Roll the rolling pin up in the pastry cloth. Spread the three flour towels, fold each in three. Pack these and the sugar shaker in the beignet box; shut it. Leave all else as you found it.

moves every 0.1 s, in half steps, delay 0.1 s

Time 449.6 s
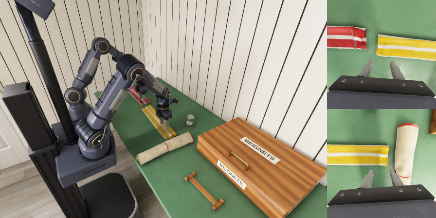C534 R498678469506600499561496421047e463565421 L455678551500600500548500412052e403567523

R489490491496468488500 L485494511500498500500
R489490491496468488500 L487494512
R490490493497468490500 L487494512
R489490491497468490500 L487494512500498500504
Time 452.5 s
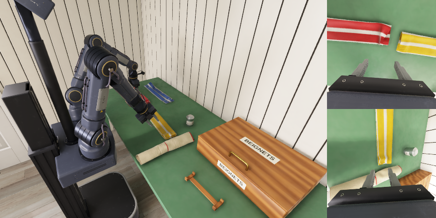C534 R484665461542587526573450546037e443551401 L439672568500600500553500415076e392563528

R499452498e499458496 L499452498e499458498
R499444498e496456491 L499444498e496454498
R499450498e498456497 L499450498e500456500
R499458498e501458502 L499458498e503460500
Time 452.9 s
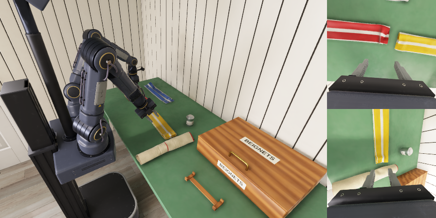C534 R484656461542587526573450546037e443544399 L439662568500600500553500415076e391555528

R499464498e503460508 L499464498e504462502
R499474498e508464514 L499474498e508468504
hold
hold
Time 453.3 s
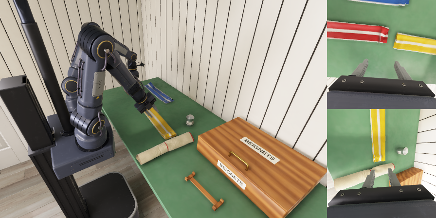C534 R484649461542587526573450546037e443536401 L439655567500600500553500415076e392547528

hold
hold
hold
B501499500
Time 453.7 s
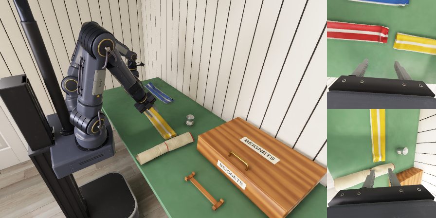C534 R484649461542587526573450546037e444535401 L439655567500600500553500415076e392547528

B503493500
B506485500
B510477500
B513469500
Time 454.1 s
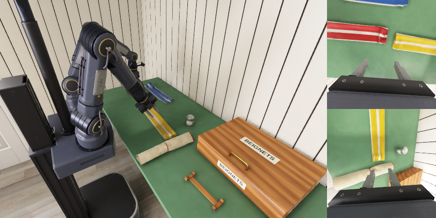C534 R486649460542587526573450546037e446535399 L442655566500600500553500415076e395547526

B516462500
B519456500
B521451500
B523445501
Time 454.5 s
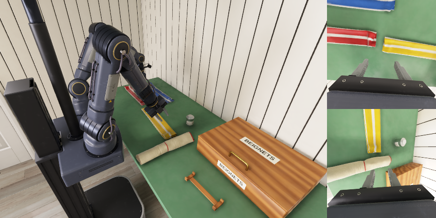C534 R503649448542587526573450546037e465535386 L459655554500600500553500415076e414547513

B525440501
B527438500
B528436500
B528435500
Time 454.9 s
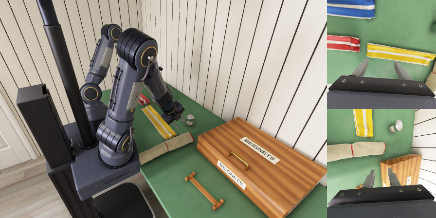C534 R523649434542587526573450546037e483535374 L478655540500600500553500415076e431547501

B527437500
B527436500
B525441501
B524442501
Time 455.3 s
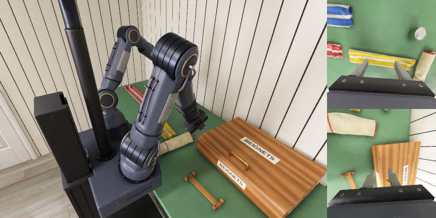C534 R548649417542587527573450546037e508535357 L504655523500600500553500415076e456547484

B522449500
B520454500
B517461500
B514466500
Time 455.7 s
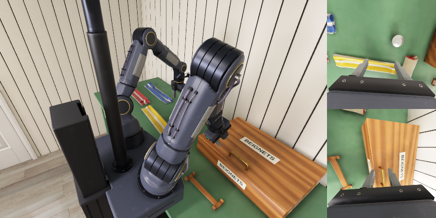C534 R571649401542587527573450546037e532535340 L526655508500600500553500415076e480547467

B511473500
B508481500
B505490500
hold
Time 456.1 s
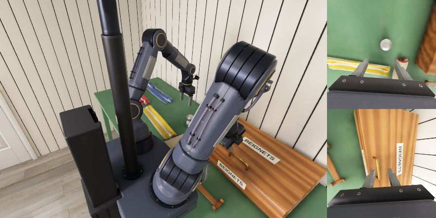C534 R580649395542587527573450546037e540535335 L535655501500600500553500415076e488547462

hold
hold
hold
hold
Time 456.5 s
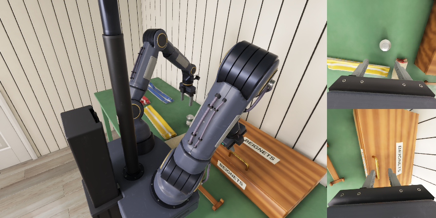C534 R580649395542587527573450546037e540535335 L535655501500600500553500415076e488547462

R506518491
R510536483
R512544479
R512542482
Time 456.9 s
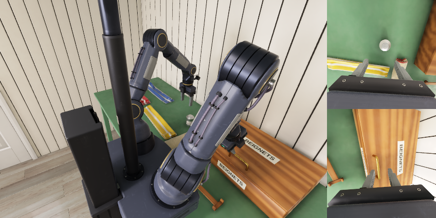C534 R582654393542587527573450546037e544537339 L535655501500600500553500415076e488547462

R513536491
R511530502
R512526506
R513526508
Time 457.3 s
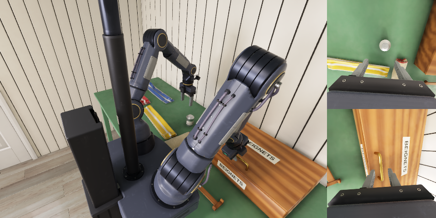C534 R584661392542587527573450546037e550540343 L535655501500600500553500415076e488547462

R513526508
R512524506
R505514504
R500504500
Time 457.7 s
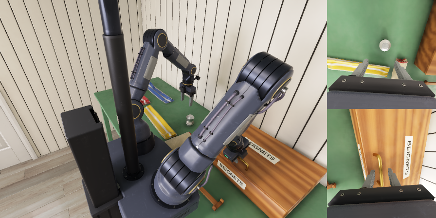C534 R588667394542587526573450546037e558545347 L535655501500600500553500415076e488547462

hold
R499498498502500499463
hold
R499498498500500500500
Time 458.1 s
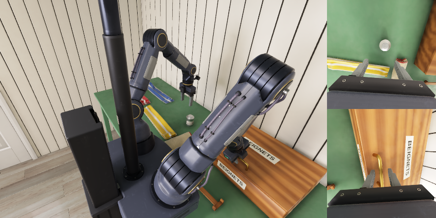C534 R588668394542587527573450546037e558545347 L535655501500600500553500415076e488547462

hold
hold
hold
hold
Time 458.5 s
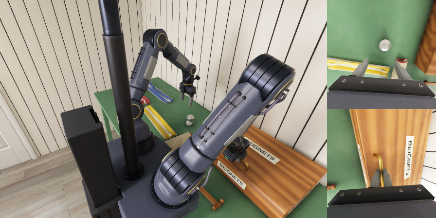C534 R587668394542587527574450546010e558545347 L535655501500600500553500415076e488547462

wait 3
R503494500
R503490500
R503488500
R503488500
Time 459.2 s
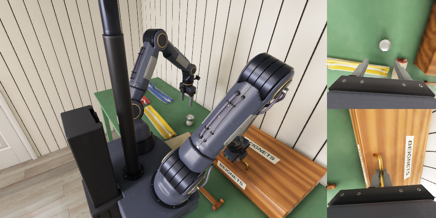C534 R587667394542587526574451546010e557545347 L535655501500600500553500415076e488547462

R503486500
R504484502
R506480501
R507474503
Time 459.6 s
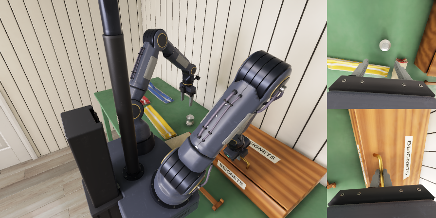C534 R588664394541587526574451546010e554542346 L535655501500600500553500415076e488547462

R507470503
R508468504500500497500e465482503
R510468503
R508472504
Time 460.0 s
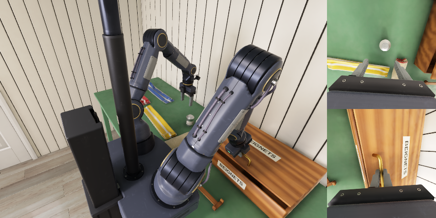C534 R589660394542587526574451546010e549540346 L535655501500600500553500415076e488547462

R507480503
hold
hold
hold
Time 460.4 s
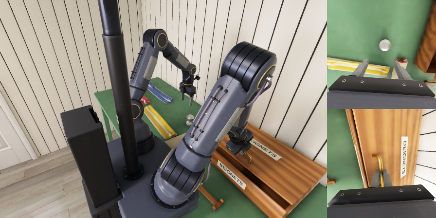C534 R589657395542587526574451546010e545538346 L535655501500600500553500415076e488547462

R511474505
R516452508
R520444510
R521446512
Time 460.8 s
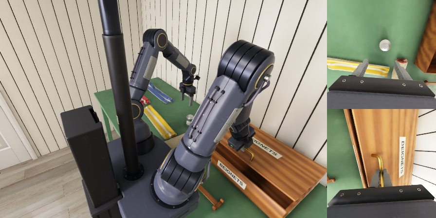C534 R591651396542587526574451546010e543536343 L535655501500600500553500415076e488547462

R524446512
R525448514
R526450516
R527450517
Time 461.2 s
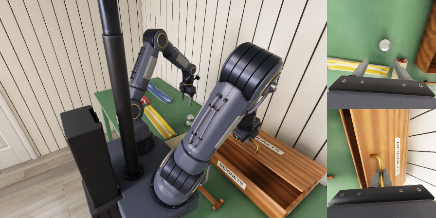C534 R595640398542587526574451546010e541536333 L535655501500600500553500415076e488547462

R527452517
R530452518
R531454519
R531458519
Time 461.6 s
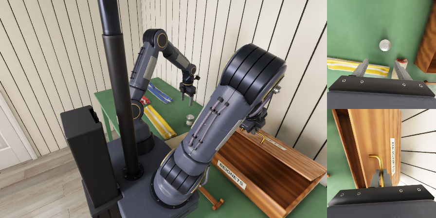C534 R600631401542587526574451546010e541536331 L535655501500600500553500415076e488547462

R532458521
R535460521
R535462521
R536462523
